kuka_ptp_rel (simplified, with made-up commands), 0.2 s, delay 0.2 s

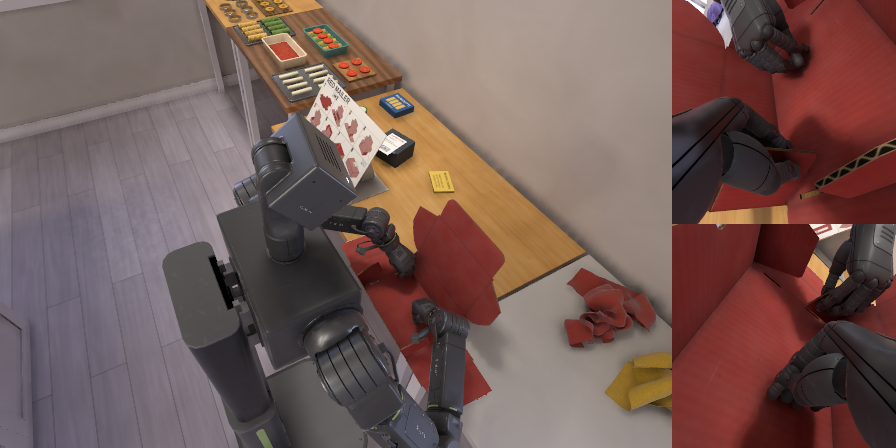R joints 19 34 -48 108 -123 59 147, 387 -45 831, 1 6 -100, 21 98 6, 0, tips 10 56 94, 16 33 101, 2 40 101, -11 42 102, -23 43 91. L joints 13 36 -39 116 -137 62 148, 423 98 859, 23 8 -97, -30 95 1, 0, tips 12 -34 104, 18 -44 105, 4 -44 104, -11 -43 101, -22 -43 91. Torso joints 791. Base. Camera -66 -405 1884, 30 57 -77, 89 -46 1

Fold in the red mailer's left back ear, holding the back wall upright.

R: PTP_REL {A1 -1.43, A2 4.28, A3 4.06, A4 8.83, A5 -2.91, A6 0.98, A7 11.02}
R: GRIP(70.1)
R: SET_thumb({thumb_x -3.2, thumb_y -43.6, thumb_z 3.9})
R: SET_index({index_x 2.7, index_y 36.4, index_z 1.5})
R: SET_middle({middle_x -0.7, middle_y 29.1, middle_z 1.0})
R: SET_ring({ring_x 0.8, ring_y 28.0, ring_z -2.0})
R: SET_little({little_x 1.2, little_y 23.0, little_z -4.3})
L: PTP_REL {A1 -0.20, A2 -0.13, A3 -0.18, A4 -0.71, A5 -0.13, A6 -0.72, A7 -0.34}
L: SET_thumb({thumb_x -0.3, thumb_y 1.1, thumb_z 0.8})
L: SET_index({index_x -0.3, index_y 2.9, index_z -2.9})
L: SET_ring({ring_x -0.1, ring_y -1.0, ring_z 0.1})
